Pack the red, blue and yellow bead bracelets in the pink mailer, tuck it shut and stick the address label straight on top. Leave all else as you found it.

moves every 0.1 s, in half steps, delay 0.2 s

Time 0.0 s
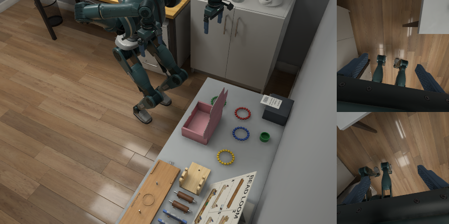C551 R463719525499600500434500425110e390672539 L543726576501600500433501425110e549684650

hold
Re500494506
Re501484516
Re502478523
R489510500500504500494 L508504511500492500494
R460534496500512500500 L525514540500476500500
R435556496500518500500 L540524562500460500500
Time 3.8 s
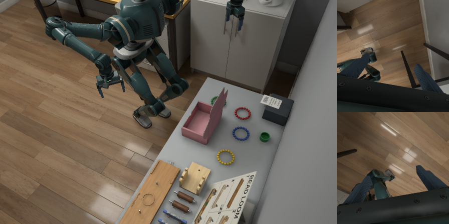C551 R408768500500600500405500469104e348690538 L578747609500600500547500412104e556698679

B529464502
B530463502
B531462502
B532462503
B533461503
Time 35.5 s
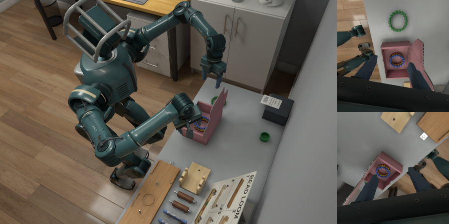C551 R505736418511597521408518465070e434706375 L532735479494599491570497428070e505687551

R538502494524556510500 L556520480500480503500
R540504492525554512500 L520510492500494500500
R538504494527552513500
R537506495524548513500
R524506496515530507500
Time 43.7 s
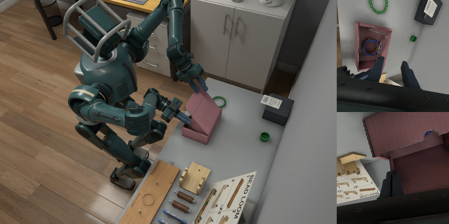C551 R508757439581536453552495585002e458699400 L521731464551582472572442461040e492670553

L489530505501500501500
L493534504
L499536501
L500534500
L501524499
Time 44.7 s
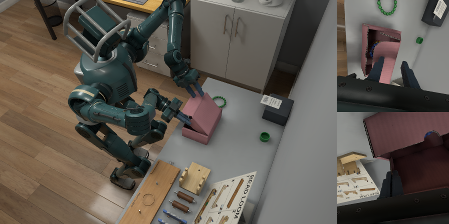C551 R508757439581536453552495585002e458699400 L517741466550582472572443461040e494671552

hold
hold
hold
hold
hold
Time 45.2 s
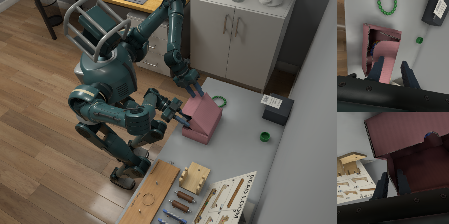C551 R508758439580537453552495585026e458699400 L517741466550582473572443460040e494671552

R500500500
R481492509e501482513
R457482522e504474518
R446480502e492480500
R450486468e472486468
R476484440503500503500e445482437
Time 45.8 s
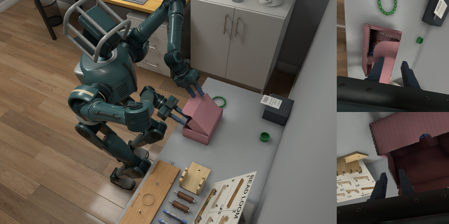C551 R502755442581537454551495586028e458696402 L517741466550582472572443461040e494671552

R509476431506498503500e421476420
R541472433511496509500e407480420
R565474443517492515500e411490430
R582482458524488522500e429502446
R590494469529486528500e456510465
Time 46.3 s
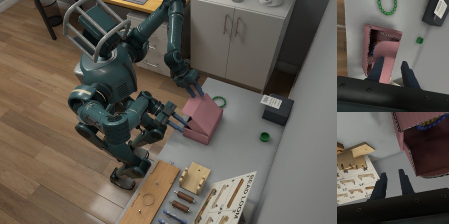C551 R502749426579544458550492586028e442691387 L517741466550582472572443461040e494671552

R594510482536484532500e483514483
R593524496540482536500
R587536513543482539500
R580546531542482541500
R572554550542482541500
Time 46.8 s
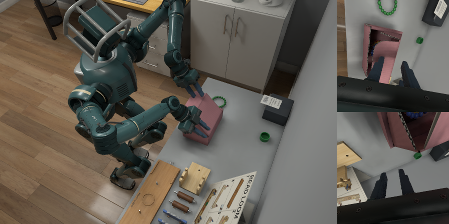C551 R526752420566574486543479588028e434694379 L517741466550582473572443461040e494671552

R564558564540482539500
R551558576536484538500
R539558584532486536500
R526554591529488533500
R516548592526490530500
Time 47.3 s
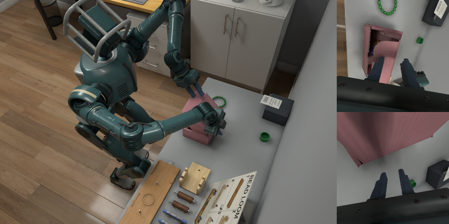C551 R543765435534591523541463583028e453707390 L517741466550582473572443461040e494671552

R508530567518494519500
R502512528507498507500
R500502503501500501500
hold
hold
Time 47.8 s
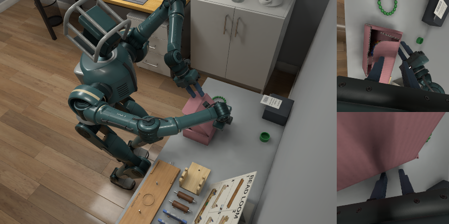C551 R546774451515591539544458579028e466719406 L518741466550582473572443461040e494671552

hold
hold
R501500499
R503500497
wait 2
R490500504
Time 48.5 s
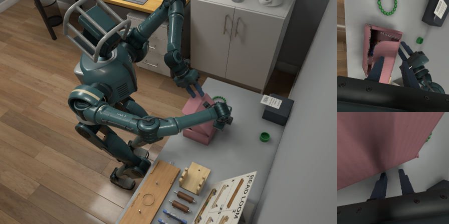C551 R546774451515591540544458579028e466719406 L517741466550582473572443461040e494671552

R481500509 L501504499
R486500508 L503514497
L504524499
L504530499
L506530497e503504486
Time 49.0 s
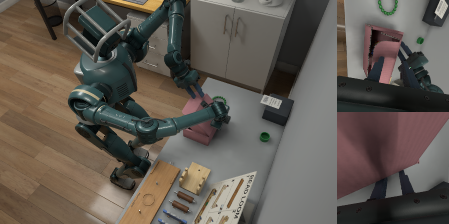C551 R544774452516591539544458579028e465718404 L518743466550582473572443461040e494672551

L506528497
L506526497
L507524496
L509524495
L510522496
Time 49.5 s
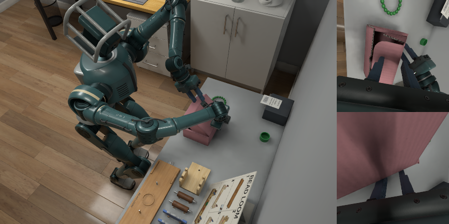C551 R544774452516591539544458579028e465718404 L518749465550582473572443461040e496673549

L509522497
L506516497
hold
hold
hold
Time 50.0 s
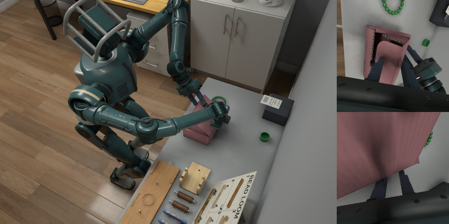C551 R544774452516591539544458579028e465718404 L520754465550582473572443461040e498675547

L506512497
L506524497
L501528499
L497528500
L496528501
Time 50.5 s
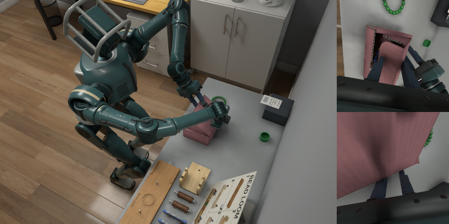C551 R544774452516591539544458579028e465718404 L520756464550582472572443461040e498676546

L494526503501500501500
L496522504508498514500
L496516504515498530500
L497512503520500539500
L496512504522502543500
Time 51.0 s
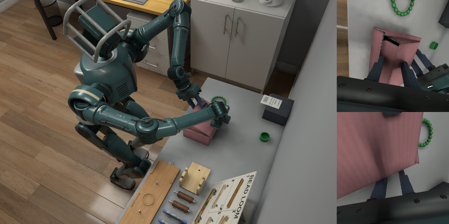C551 R544774452516591539544458579028e465718404 L518762465545586476576449459040e500679544

L494512503520502541500
L494514503519500537500
L496516501516500531500
L496516501514500526500
L497514500509500519500e506516483
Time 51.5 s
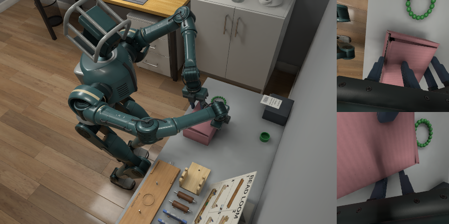C551 R544774453515591539544458579028e465718404 L517764466515599492587483453040e505687542

L499514501505500511500
L499512501503500506500
L500512500
hold
hold
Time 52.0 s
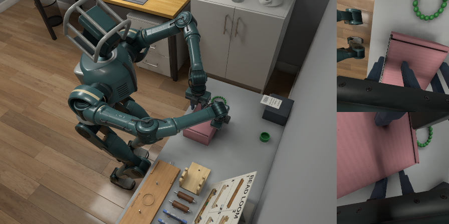C551 R544774452515591540544458579028e465718404 L517767466500600500588499452040e507691538

hold
R512482478500500500472 L506474503500500500506
R521464455 L520450506499500499500
R494452439500500497500 L555448514493500490500
R459454434499500496500 L591466523491500481500
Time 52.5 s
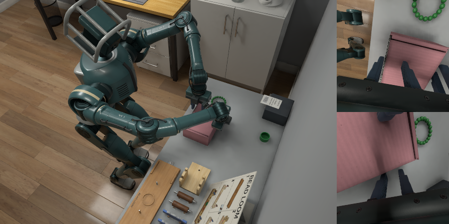C551 R546771449516591539544458579022e465718404 L518764466501600500588499452045e507691538

R431454442497502494500 L610480528484502471500
R415460457497502494500 L615490528478502463500e500498552
R408468458 L618496528476502454500
R413476453499500499500e421480435 L620498527474500450500
R446488469e451486464 L620502527473500448500
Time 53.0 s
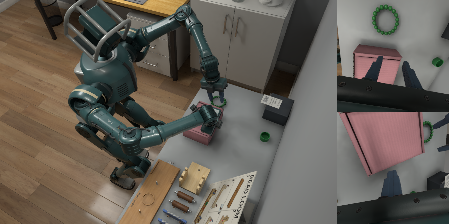C551 R531760435520590538543457580000e452711387 L544758472524596485584472454046e507689549

R480496491 L617504529471502447500e509540558
L615508531471502450500e513556554
L612510531474502453500
L611510529477500458500
L603512526480500464500
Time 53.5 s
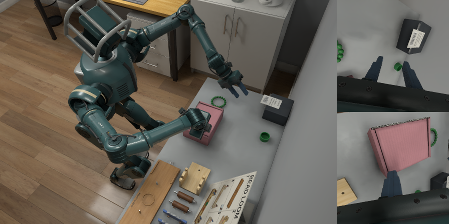C551 R521757430520590537543457580000e441708379 L575759480562569463560428466046e508697563

L563508517488500479500
L522504506
L501498499
hold
hold
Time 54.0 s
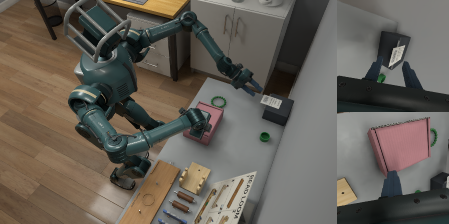C551 R521757430520590537543457580000e441708379 L592760484574550456544414475046e511709567

hold
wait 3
L512510486501502499500
L523518475
R500500500 L529518472500502500500
L529510478
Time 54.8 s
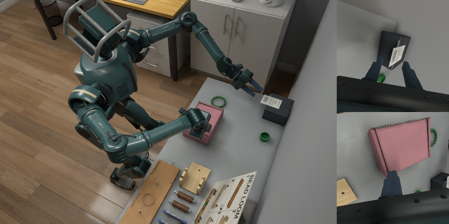C551 R521757430520590537543457580000e441708379 L593761483574550456543414474046e511709566

L529502481
L527502482e504498463
L517500489e500496477
L506498497e500496492
hold
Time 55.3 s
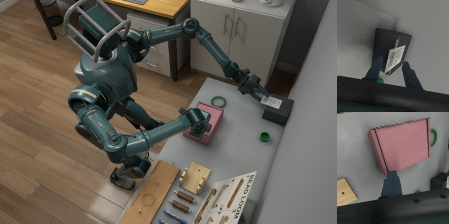C551 R521757430520590537543457580000e441708379 L601764477574550455543414474046e513711555

L500500500
L500500500500500500460
L500500500500500500460
L500500500500500500460
hold
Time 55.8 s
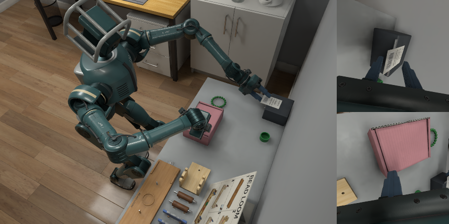C551 R521757430520590537543457580000e441708379 L601764476574550455543414474041e513711554

hold
hold
hold
hold
L501498499
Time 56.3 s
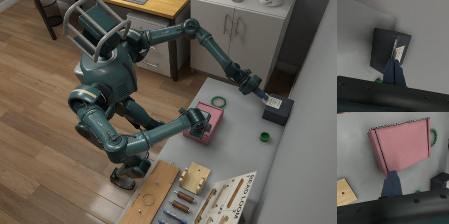C551 R521757430520590537543457580000e441708379 L601764476574550455543414474001e513711554

L504486496
L509474495e499500501
L516466490e500498492
L517472492e499492484
L510466490e499484484
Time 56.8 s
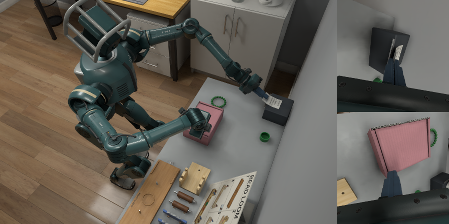C551 R521757430520590537543457580000e441708379 L602762476574551456543414474000e513710554

L504464496e497482494
L501462499e496480498
L494464497e494478503
L463466491
L430474484
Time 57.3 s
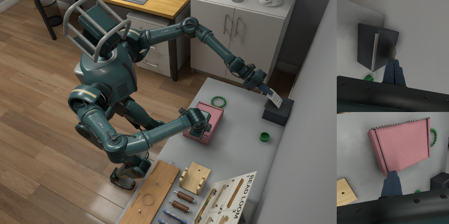C551 R521757430520590537543457580000e441708379 L604752474574550456543414474000e513707551

L410486478499498499500
L404496472
L403500471500498500500
L402500472
L399500472500498500500e494484503
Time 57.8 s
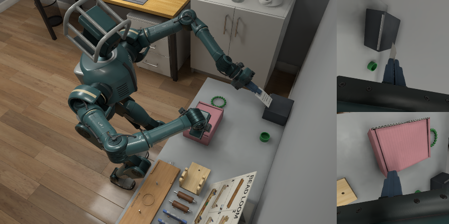C551 R521757430520590538543457580000e441708379 L586746470575549456542413474000e510700558

L399500475e494482494
L399502475500498500500e496484487
L399502475
L399504475500498503500
L400506477
